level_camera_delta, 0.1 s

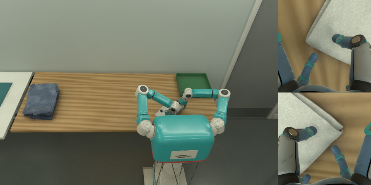R 446 1600 1412, -18 98 11, 62 20 -76, 41, tips 0 -27 123, 95 0 109, 0 27 123, -95 0 110. L 329 1598 1272, -8 97 21, -63 -21 75, 40, tips 0 27 123, 96 0 108, 0 -27 123, -95 0 110. Base. Camera 1643, 3 71 70, 100 -4 0

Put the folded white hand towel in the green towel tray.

R501500500500500500505t500498500i502500498m500503500r498500498 L501501500500500500505t500502500i500500500m500497500r498500498 B500500500
